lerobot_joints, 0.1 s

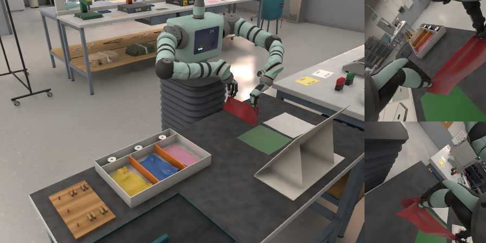R joints 64 58 -71 123 99 -55 -1, 346 -68 168, 0 1 -100, 1 100 1, 0, tips 13 35 106, 18 47 106, 3 44 107. L joints 79 24 -73 68 120 -63 -23, 500 -71 168, -1 0 -100, 1 100 0, 0, tips 12 -34 106, 14 -45 106, 4 -41 105. Torso joints 315. Base. Camera 1300 -1217 856, -66 56 -50, 65 76 0
{"right_j1.pos": 63.5, "right_j2.pos": 58.2, "right_j3.pos": -70.9, "right_j4.pos": 123.1, "right_j5.pos": 98.7, "right_j6.pos": -55.4, "right_j7.pos": -1.2, "right_grip.pos": 0, "right_thumb_x.pos": 12.9, "right_thumb_y.pos": 35.1, "right_thumb_z.pos": 105.7, "right_index_x.pos": 17.5, "right_index_y.pos": 46.9, "right_index_z.pos": 105.7, "right_middle_x.pos": 2.5, "right_middle_y.pos": 44.2, "right_middle_z.pos": 106.8, "left_j1.pos": 78.9, "left_j2.pos": 23.6, "left_j3.pos": -72.8, "left_j4.pos": 68.0, "left_j5.pos": 120.0, "left_j6.pos": -62.7, "left_j7.pos": -23.4, "left_grip.pos": 0, "left_thumb_x.pos": 11.5, "left_thumb_y.pos": -33.9, "left_thumb_z.pos": 105.7, "left_index_x.pos": 14.3, "left_index_y.pos": -44.9, "left_index_z.pos": 105.9, "left_middle_x.pos": 4.4, "left_middle_y.pos": -40.7, "left_middle_z.pos": 105.2, "t1.pos": 315.3, "forward.pos": 0.0, "left.pos": 0.0, "turn_left.pos": 0.0}

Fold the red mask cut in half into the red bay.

{"right_j1.pos": 63.2, "right_j2.pos": 59.7, "right_j3.pos": -70.6, "right_j4.pos": 122.8, "right_j5.pos": 100.7, "right_j6.pos": -55.5, "right_j7.pos": -3.4, "right_grip.pos": 0, "right_thumb_x.pos": 14.7, "right_thumb_y.pos": 60.0, "right_thumb_z.pos": 95.8, "right_index_x.pos": 16.6, "right_index_y.pos": 33.2, "right_index_z.pos": 100.0, "right_middle_x.pos": 3.7, "right_middle_y.pos": 33.8, "right_middle_z.pos": 101.4, "left_j1.pos": 79.4, "left_j2.pos": 21.8, "left_j3.pos": -72.6, "left_j4.pos": 66.0, "left_j5.pos": 119.7, "left_j6.pos": -62.6, "left_j7.pos": -23.6, "left_grip.pos": 0, "left_thumb_x.pos": 14.6, "left_thumb_y.pos": -57.5, "left_thumb_z.pos": 95.9, "left_index_x.pos": 16.6, "left_index_y.pos": -29.4, "left_index_z.pos": 99.3, "left_middle_x.pos": 4.2, "left_middle_y.pos": -35.0, "left_middle_z.pos": 102.2, "t1.pos": 315.3, "forward.pos": 0.0, "left.pos": 0.0, "turn_left.pos": 0.0}
